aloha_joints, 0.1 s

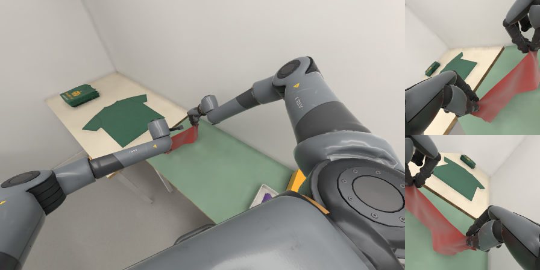R joints 84 53 -122 85 47 -12 70, 671 -190 147, -1 0 -100, 92 40 -1, 0, tips 16 39 124, 24 53 126, 6 50 125, -14 43 56. L joints 60 30 -83 87 28 -69 91, 621 -3 147, -1 0 -100, -99 -11 0, 0, tips 16 -37 125, 24 -52 125, 6 -51 125, -14 -43 57. Torso joints 771. Base. Camera 121 -28 740, 59 -23 -78, -36 -93 0
[1.055, 0.524, -1.446, 1.520, 0.483, -1.199, 1.596, 0.00, 0.016, -0.037, 0.125, 0.024, -0.052, 0.125, 0.006, -0.051, 0.125, -0.014, -0.043, 0.057, 1.473, 0.930, -2.137, 1.485, 0.818, -0.203, 1.224, 0.00, 0.016, 0.039, 0.124, 0.024, 0.053, 0.126, 0.006, 0.050, 0.125, -0.014, 0.043, 0.056, 0.771, 0.000, 0.000, 0.000]

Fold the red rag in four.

[1.017, 0.512, -1.467, 1.521, 0.425, -1.192, 1.635, 0.00, 0.021, -0.072, 0.109, 0.022, -0.032, 0.117, 0.006, -0.037, 0.116, -0.013, -0.043, 0.056, 1.382, 0.957, -2.062, 1.493, 0.719, -0.228, 1.245, 0.00, 0.021, 0.072, 0.108, 0.023, 0.035, 0.117, 0.006, 0.037, 0.116, -0.013, 0.043, 0.056, 0.771, 0.000, 0.000, 0.000]
